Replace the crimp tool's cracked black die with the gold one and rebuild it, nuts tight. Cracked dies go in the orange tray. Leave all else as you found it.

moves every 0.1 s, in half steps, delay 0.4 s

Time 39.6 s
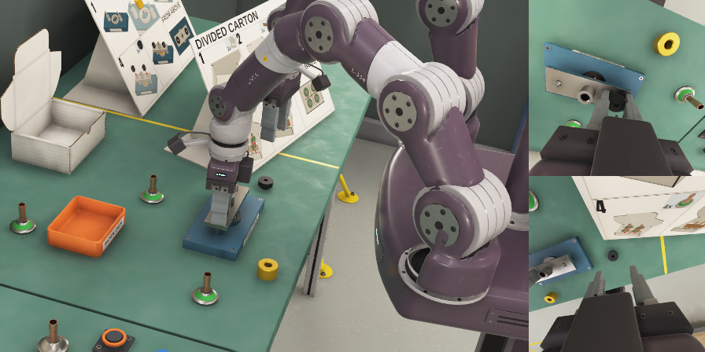C531 R529703628500600500540500592047e565589611 L508719576500600500507500400028e543611543

L501498496500394500500
L501498496500394500500
L502498495500394500500
L502498495498394501500
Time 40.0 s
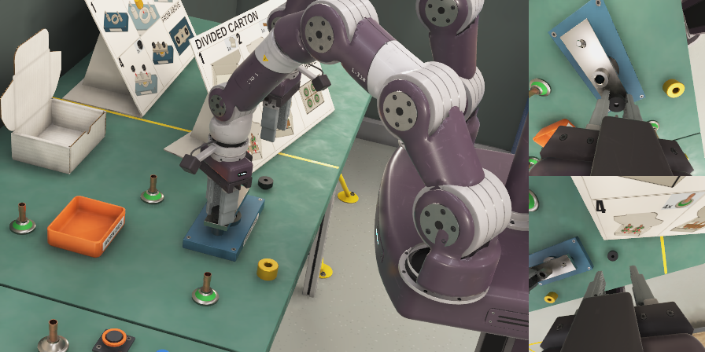C531 R529703628500600500540500592047e566589611 L508719576500600500575500434028e543611543

L502498495498394501500
L502498495498394501500
L502498495498394501500
L502498495498394501500
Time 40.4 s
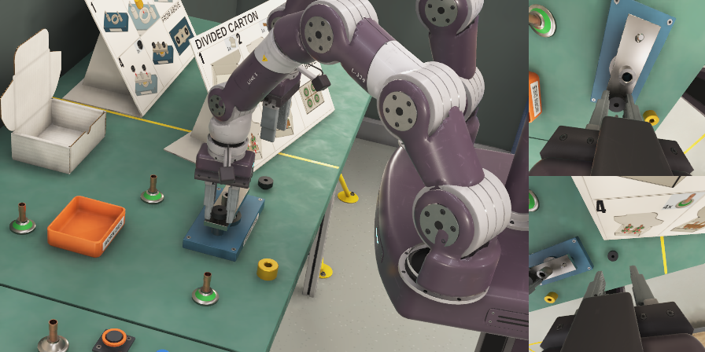C531 R529703628500600500540500592047e566589611 L508719576500600500600500506028e543611543

L504498494499394503500
L504498494498394501500
L504498494500394500500
L504498494500394500500
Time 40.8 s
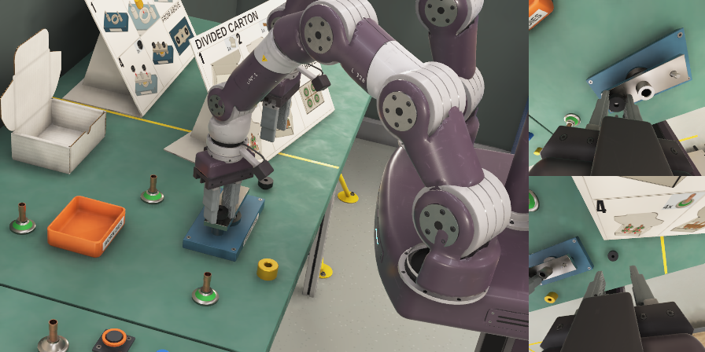C531 R529703628500600500540500592047e566589611 L508719576500600501567499574028e542611543

L505498496500394500500
L505498496500394500500
L505498496500394500500
L505498496500396500500
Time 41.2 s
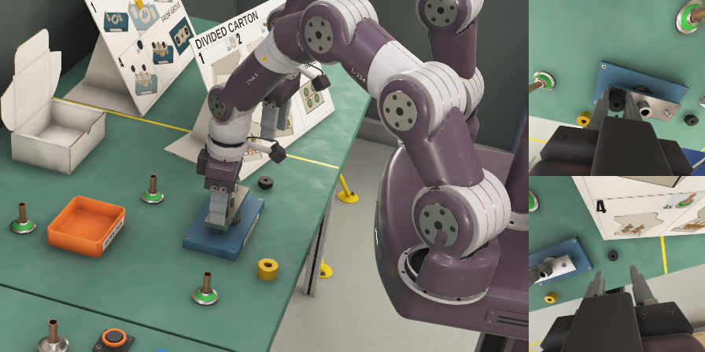C531 R529703628500600500540500592047e566589611 L508719576500600501495499600028e543611543

L503498497500396500500
L503498497500394500500
L503498497500394500500
L503498497500394500500
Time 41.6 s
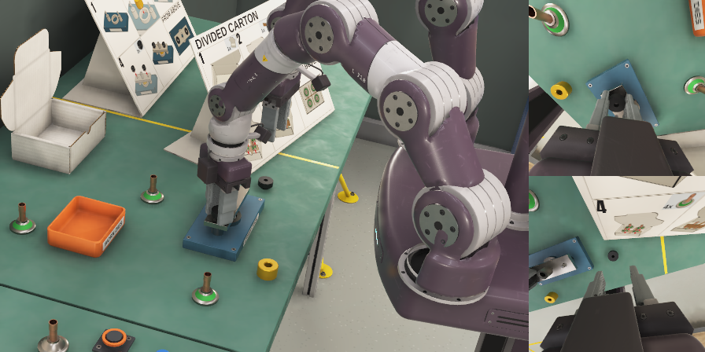C531 R529703628500600500540500592047e566589611 L508719576500600501427499568028e543611543

L503498497500394500500
L503498497500394500500
L501498497500418500500
L501498497500458500500
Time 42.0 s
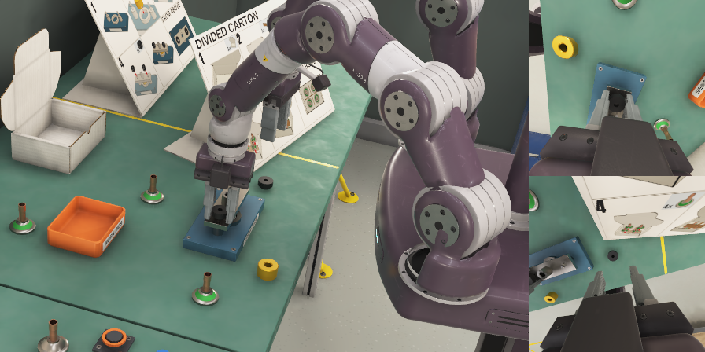C531 R529703628500600500540500592047e566589611 L508718576500600501400500497028e543611543

hold
hold
hold
L501498497500500500511
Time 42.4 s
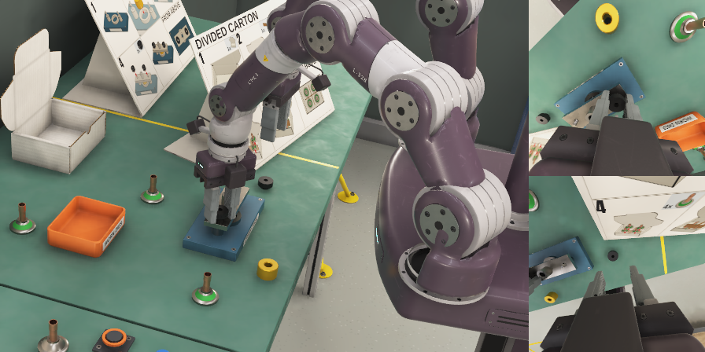C531 R529703628500600500540500592047e566589611 L508718576500600501417500444028e543611543

hold
hold
hold
L502498499500526500500
L502498499500570500500
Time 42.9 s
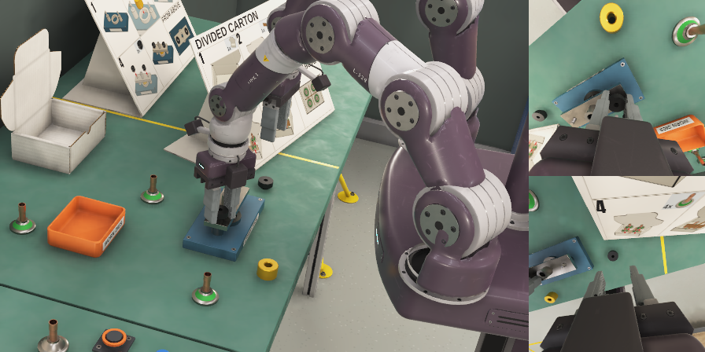C531 R529703628500600500540500592047e565589611 L508718576500600500418500443039e543611543

L502498499500602500500
L501498497500612500500
L501498497500612500500
L501498497500614500500
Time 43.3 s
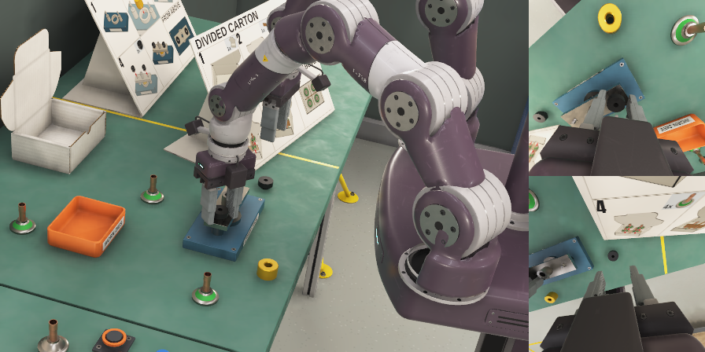C531 R529703628500600500540500592047e565589611 L508718576500600500411500455039e543611543

L501498497500614500500
L501498497500612500500
L502498499499612498500
L502498499499614498500
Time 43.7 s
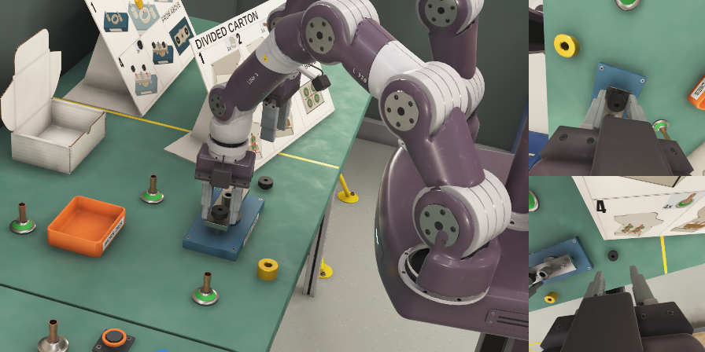C531 R529703628500600500540500592047e565589611 L508718576500600500406500534039e543611543

L501500497502614499500
L501498497502612499500
L501498497500612500500
L502498499500612500500
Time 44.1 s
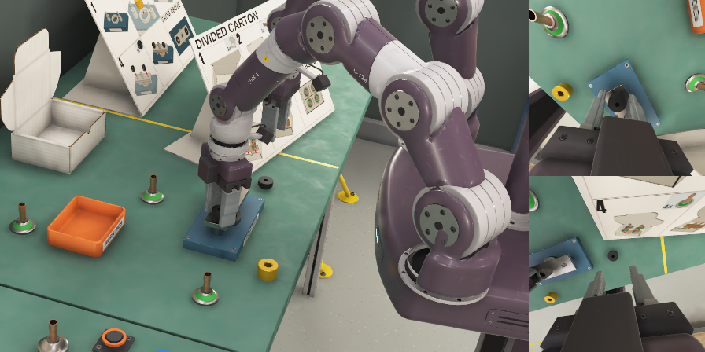C531 R529703628500600500540500592047e565589611 L508718576500600500462500592039e543611543

L502498499500614500500
L501498497500614500500
Re502500499 L501498497500612500500e495496504
L501498497500612500500
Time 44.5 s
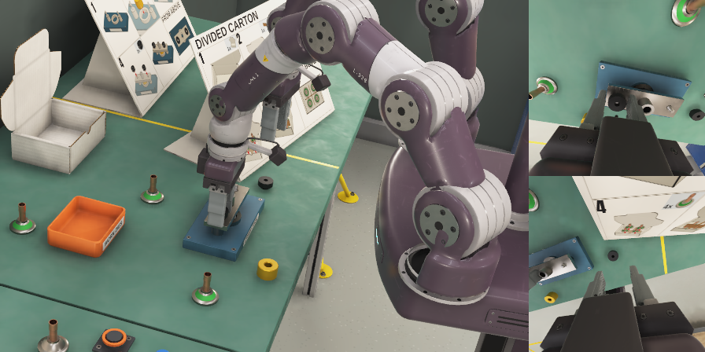C531 R529703628500600500540500592047e565589611 L508718576500600500543500590039e543611543

L503500497500614500500
L503500497500614500500
L501498497500612500500
L501498497500612500500
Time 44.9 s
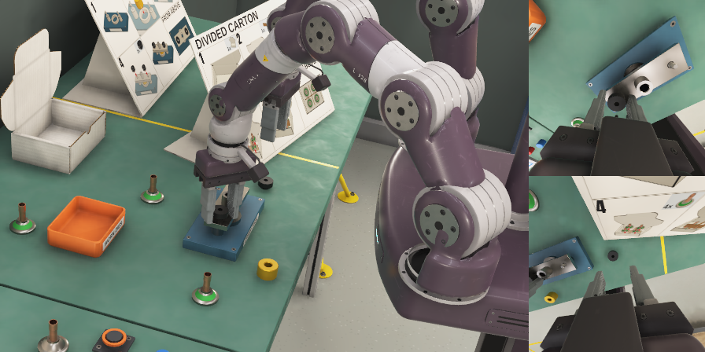C531 R529703628500600500540500592047e566589611 L508718576500600501596500529039e542611543

L501498497500588500500
L502498499500544500500
hold
hold
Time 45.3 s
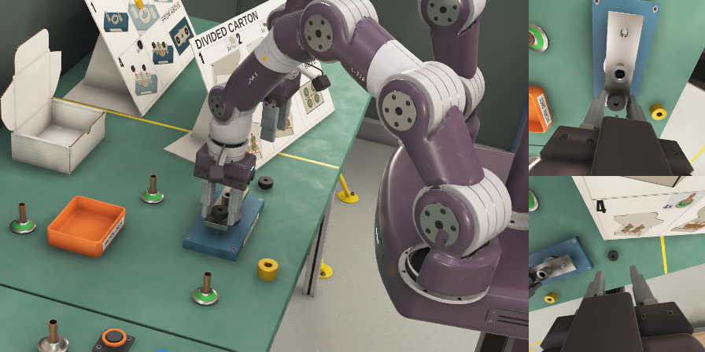C531 R529703628500600500540500592047e566589611 L508718576500600500586500449039e542611543

L501498497501500502461
hold
hold
hold
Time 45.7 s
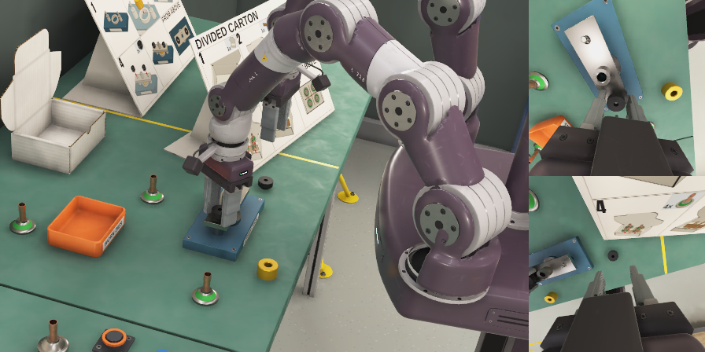C531 R529703628500600500540500592047e566589611 L508718576500600500567500426039e542611543

L503498497500474500500
L503498497500430500500
L503498497500398500500
L503498497500388500500
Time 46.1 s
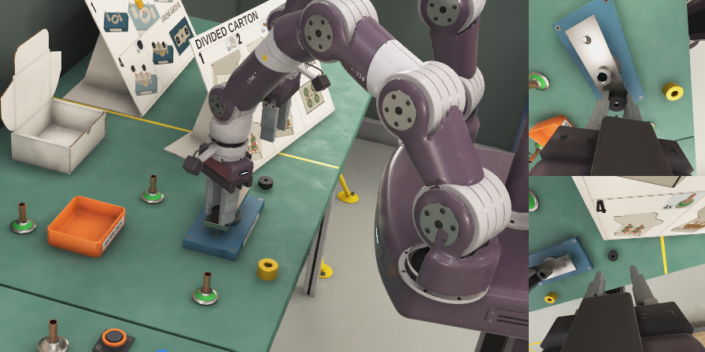C531 R529703628500600500540500592047e566589611 L508718576500600500567500426029e543611543

L503498497500386500500
L503498497500386500500
L503498497500386500500
L503498497500386500500
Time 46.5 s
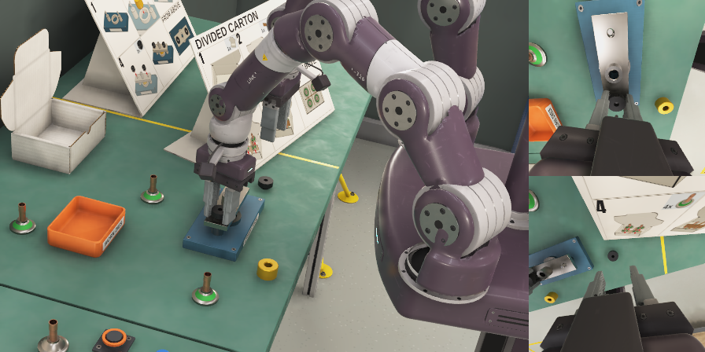C531 R529703628500600500540500592047e566589611 L508718576500600500595500470029e543611543

L503498497500386500500
L503498497500386500500
L503498497500386500500
L503498497498386501500
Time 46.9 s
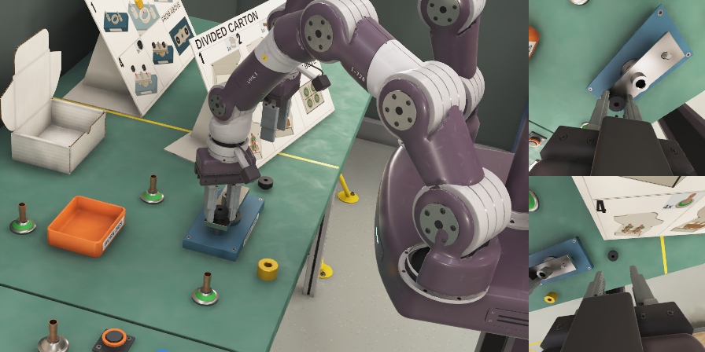C531 R529703628500600500540500592047e566589611 L508718576500600500586500551029e543611543

L503498497498388501500
L502498495498388501500
L502498495500386500500
L502498495500386500500
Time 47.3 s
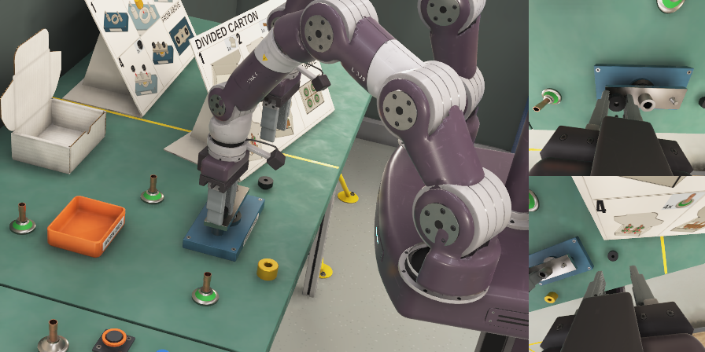C531 R529703628500600500540500592047e566589611 L508718576500600501520499598029e543611543

L502498495498388501500
L502498495498388501500
L502498495500386500500
L502498495500386500500
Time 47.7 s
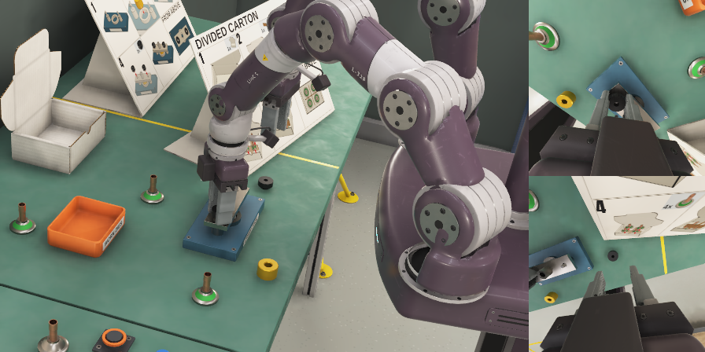C531 R529703628500600500540500592047e566589611 L508718576500600501441500581029e543611543

L502498495500386500500
L502498495498386501500
L502498495498412501500
L502498495500456500500
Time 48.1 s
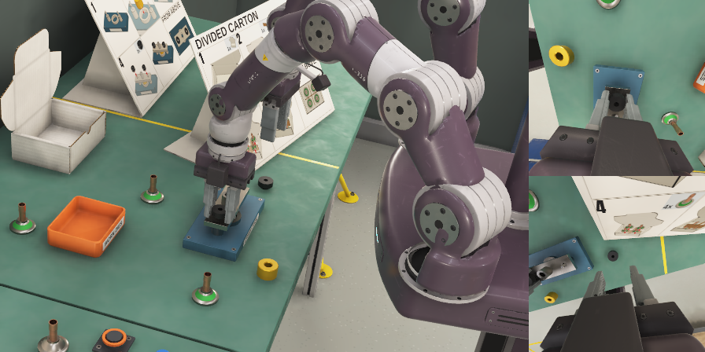C531 R529703628500600500540500592047e566589611 L508718576500600501401500511029e543611543

hold
hold
L502498495500500500511
hold
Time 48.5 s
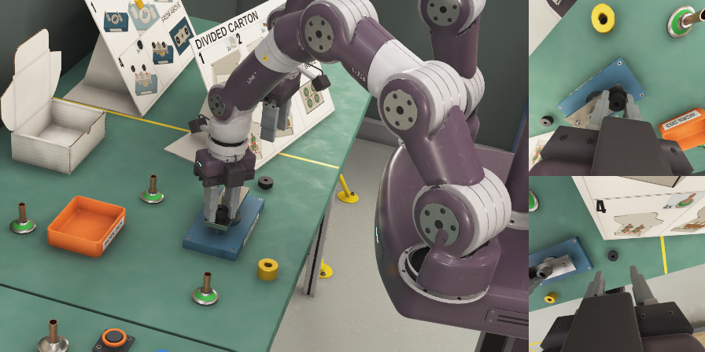C531 R529703628500600500540500592047e566589611 L508718576500600500417500445029e543611543

hold
L502498499
L502498499500510500500
L502498499500548500500
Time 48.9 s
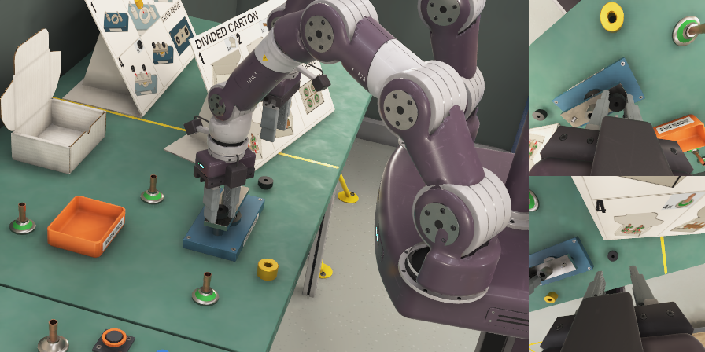C531 R529703628500600500540500592047e566589611 L508718576500600500418500443040e543611543

L502498499500588500500
L501498497500608500500
L501498497500612500500
L501498497500614500500
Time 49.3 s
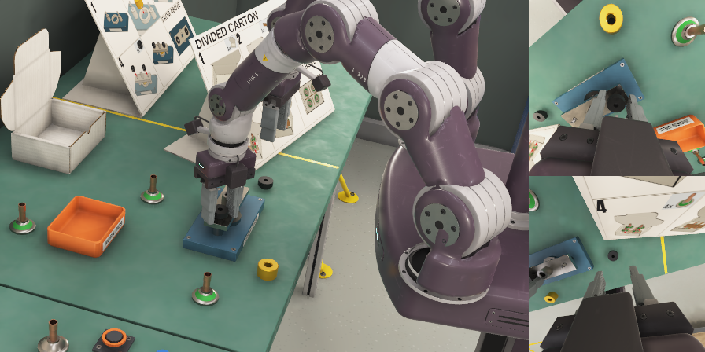C531 R529703628500600500540500592047e566589611 L508718576500600500414500448040e543611543

L502498499502614499500
L501498497502614499500
L501498497500612500500
L501498497500612500500
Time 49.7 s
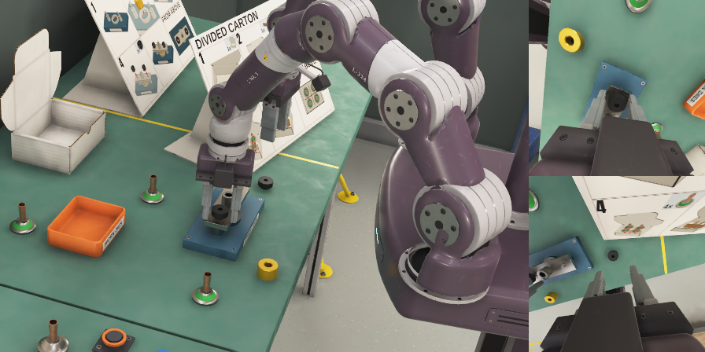C531 R529703628500600500540500592047e566589611 L508718576500600500403500524040e543611543

L502498499500612500500
L501498497500614500500
L501498497500614500500
L501498497500612500500
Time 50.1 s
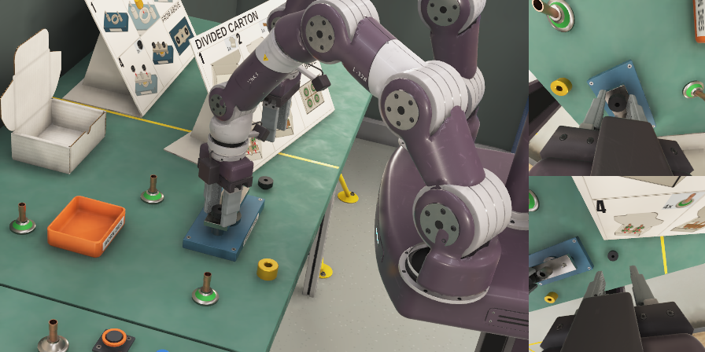C531 R529703628500600500540500592047e566589611 L508718576500600500452500588040e543611543

L502498499500612500500
L502498499499614498500
L501498497499614498500
L501498497500612500500
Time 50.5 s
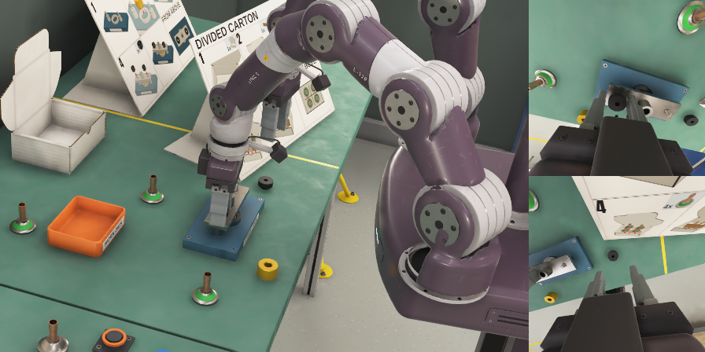C531 R529703628500600500540500592047e566589611 L508718576500600500533500594040e543611543

L501498497501612502500
L502498499500612500500
L502498499500614500500
L501500497500614500500
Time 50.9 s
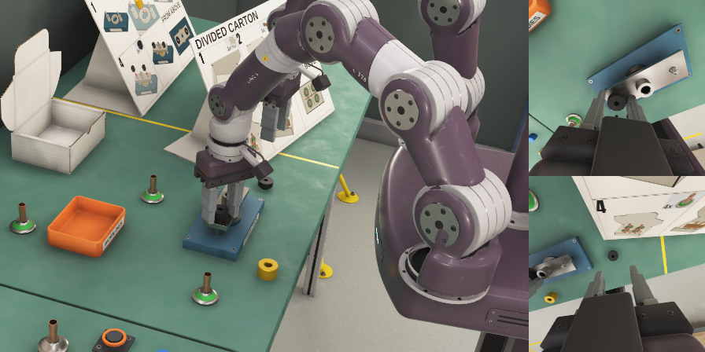C531 R529703628500600500540500592047e566589611 L508718576500600500592500539040e543611543

L501498497500606500500
L501498497500566500500
L501498497500524500500
hold
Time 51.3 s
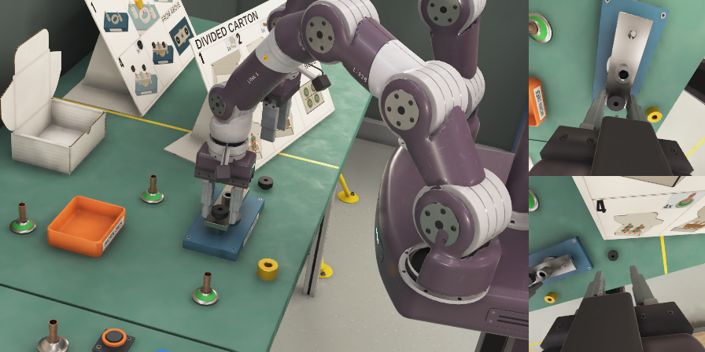C531 R529703628500600500540500592047e566589611 L508718576500600500591500458040e543611543

L502498499500500500461
hold
hold
L503498497
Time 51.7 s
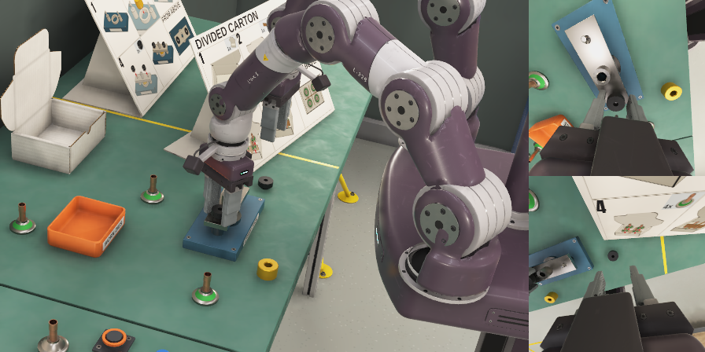C531 R529703628500600500540500592047e566589611 L508718576500600500567500426040e543611543

L503498497500492500500
L503498497500452500500
L503498497500412500500
L503498497501392502500
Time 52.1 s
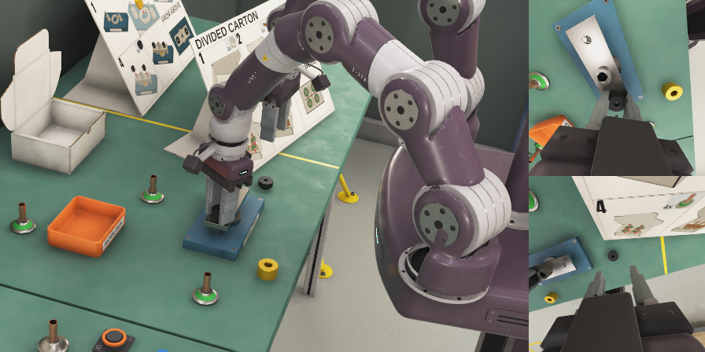C531 R529703628500600500540500592047e566589611 L508718576500600500567500426029e543611543

L503498497501386502500
L503498497501386502500
L503498497500386500500
L503498497500386500500
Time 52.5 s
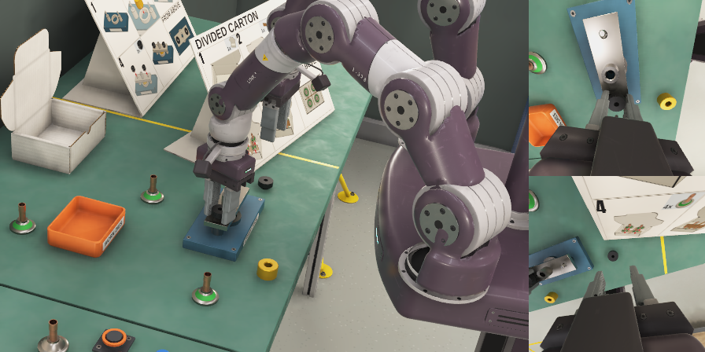C531 R529703628500600500540500592047e566589611 L508718576500600500592500460029e543611543

L503498497500386500500
L503498497500388500500
L503498497500388500500
L503498497500386500500
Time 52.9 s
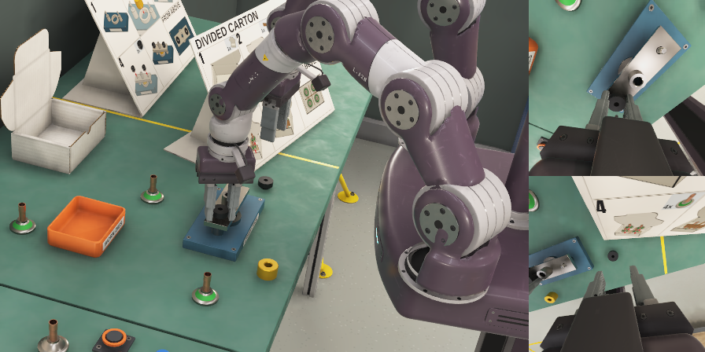C531 R529703628500600500540500592047e566589611 L508718576500600500591500542029e543611543

L503498497498386501500
L503498497498386501500
L503498497498386501500
L502498495500388500500
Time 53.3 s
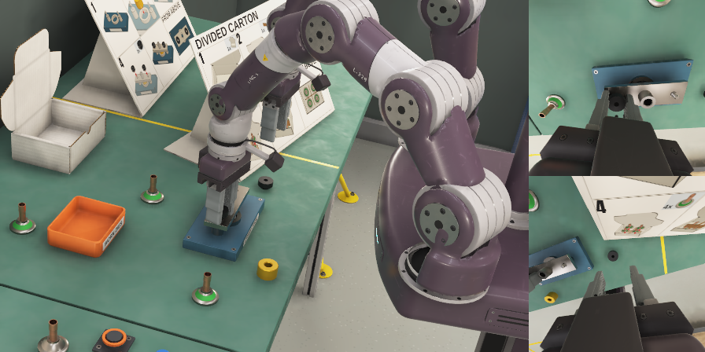C531 R529703628500600500540500592047e566589611 L508718576500600501531499595029e543611543

L502498495500388500500
L502498495498386501500
L502498495498386501500
L502498495500388500500
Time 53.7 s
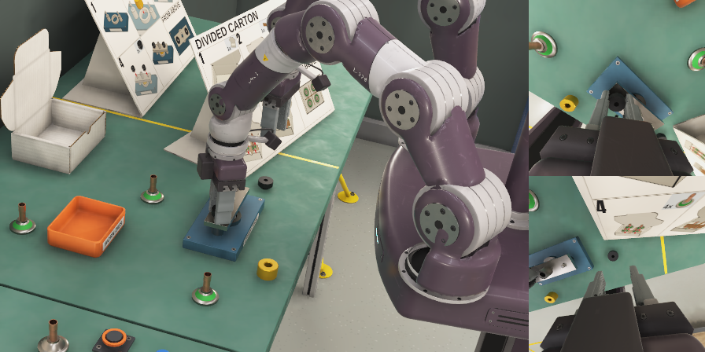C531 R529703628500600500540500592047e566589611 L508718576500600501450500587029e543611543

L502498495500388500500
L502498495498386501500
L502498495498394501500
L502498495500434500500
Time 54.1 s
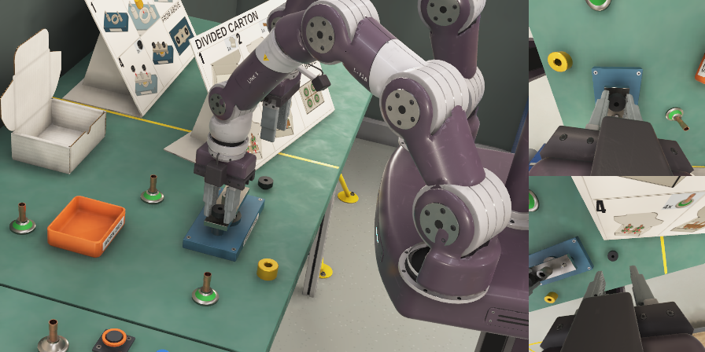C531 R529703628500600500540500592047e566589611 L508718576500600501402500521029e543611543

L502498495500474500500
hold
hold
L502498495498502501510
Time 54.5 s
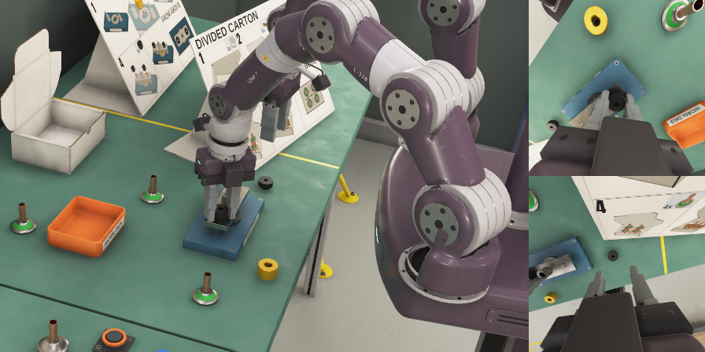C531 R529703628500600500540500592047e566589611 L508718576500600501415500447029e543611543

hold
hold
hold
L502498499500508500500
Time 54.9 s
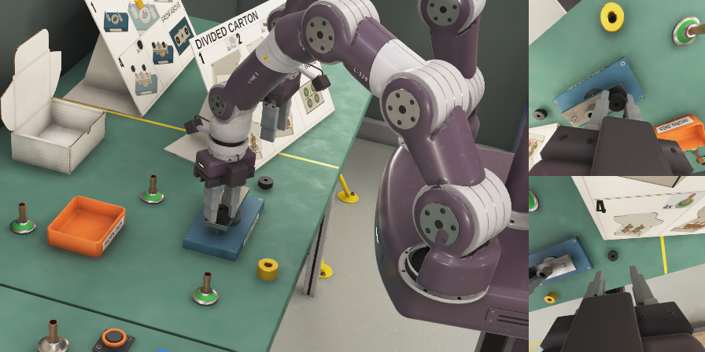C531 R529703628500600500540500592047e566589611 L508718576500600501418500443031e543611543

L502498499500546500500
L502498499502586499500
L501498497502608499500
L501498497500612500500
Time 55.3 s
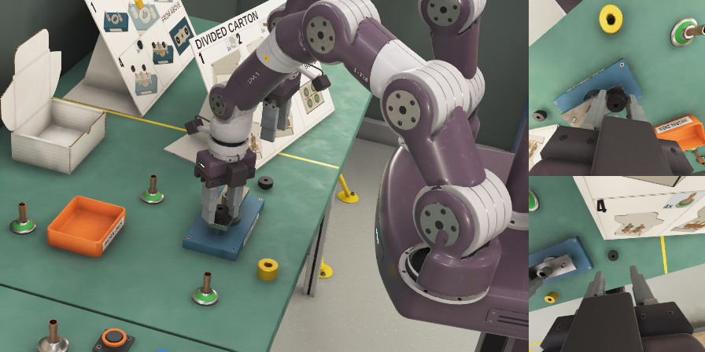C531 R529703628500600500540500592047e566589611 L508718576500600500417500444039e543611543

L501498497500610500500
L502498499500610500500
L501498497500612500500
L501498497500612500500
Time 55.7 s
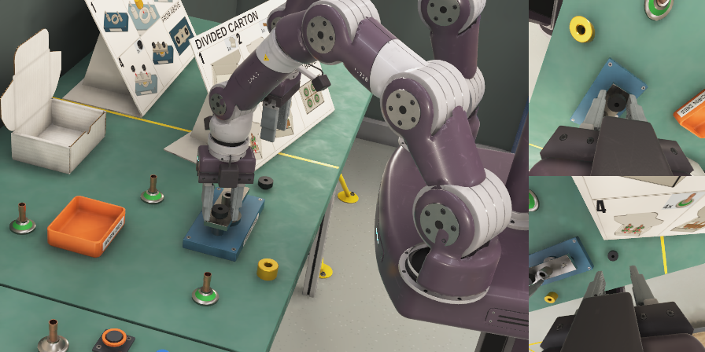C531 R529703628500600500540500592047e566589611 L508718576500600500400500503039e543611543

L501498497499610498500
L502498499499610498500
L502498499500612500500
L501498497500612500500
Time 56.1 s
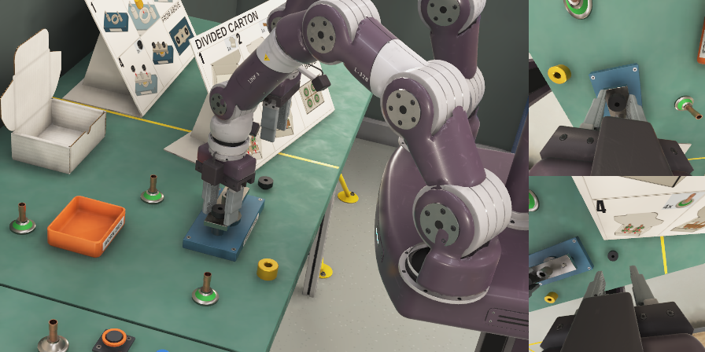C531 R529703628500600500540500592047e566589611 L508718576499600500434499575039e543611543

L501498497500612500500
L501498497500610500500
L501500497500610500500
L501500497500612500500
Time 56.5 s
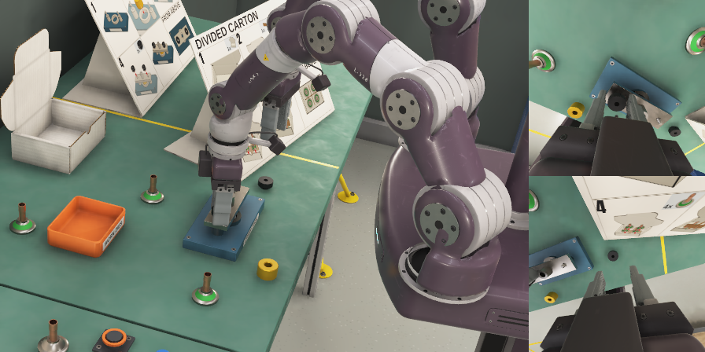C531 R529703628500600500540500592047e566589611 L508718576500600500509500600039e543611543

L502498499500612500500
L502498499500610500500
L501498497500610500500
L501498497500612500500
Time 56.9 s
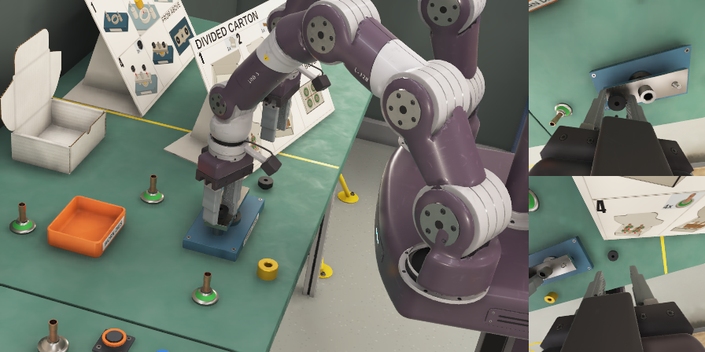C531 R529703628500600500540500592047e566589611 L508718576500600500579500561039e543611543

L501498497500612500500
L502498499500610500500
L501498497500610500500
L501498497500612500500
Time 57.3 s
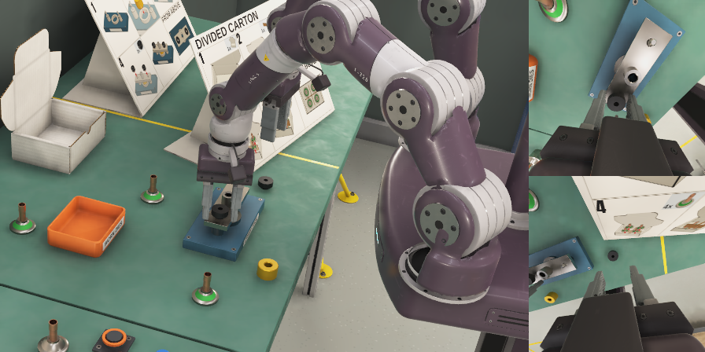C531 R529703628500600500540500592047e566589611 L508718576500600500599500484039e543611543

L501498497500612500500
L502498499500604500500
L502498499500566500500
hold
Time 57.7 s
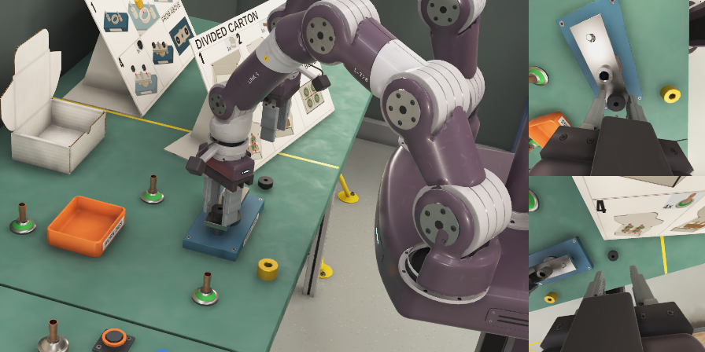C531 R529703628500600500540500592047e566589611 L508718576500600500556500417039e543611543

hold
L501498497500500500461
hold
hold
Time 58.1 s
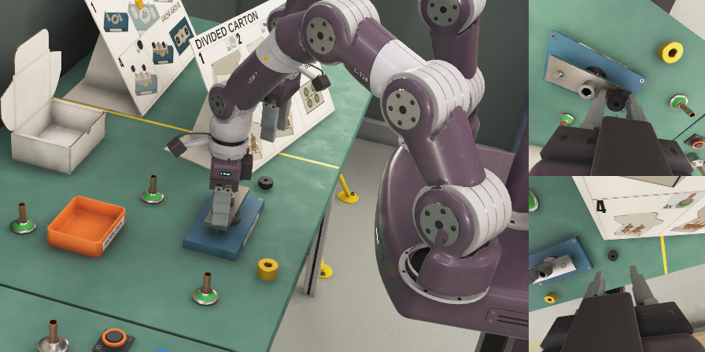C531 R529703628500600500540500592047e566589611 L508718576500600500499500400039e543611543

hold
hold
hold
L503498497500454500500
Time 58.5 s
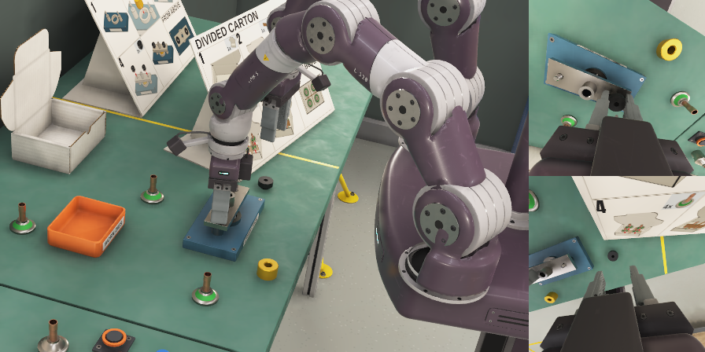C531 R529703628500600500540500592047e566589611 L508718576500600500498500400029e543611543

L503498497500408500500
L503498497500390500500
L503498497501388502500
L503498497501388502500
L503498497500388500500
L503498497500390500500
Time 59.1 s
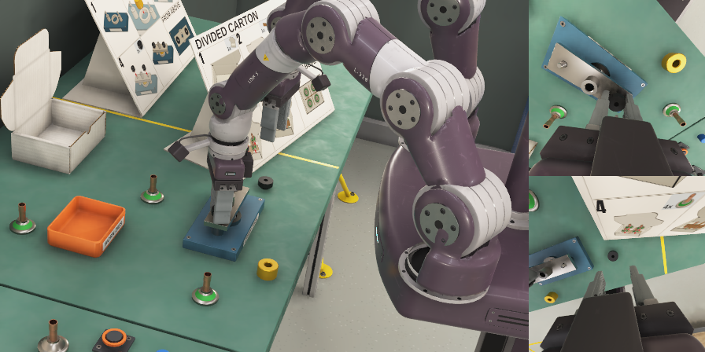C531 R529703628500600500540500592047e566589611 L508718576500600500540500408029e543611543

L503498497500390500500
L503498497500388500500
L503498497500388500500
L503498497500388500500
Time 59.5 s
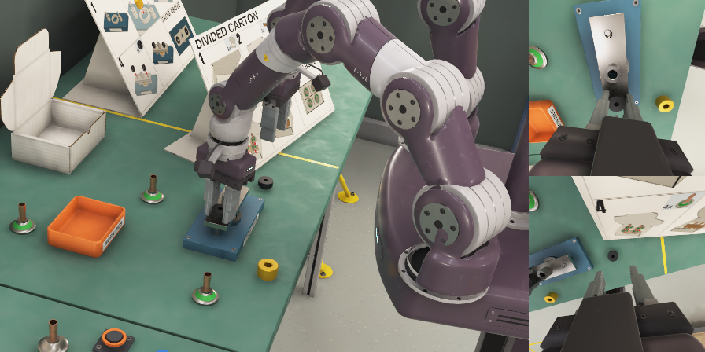C531 R529703628500600500540500592047e566589611 L508718576500600500594500467029e543611543

L503498497498388501500
L502498495498388501500
L503498497501390502500
L503498497499390503500
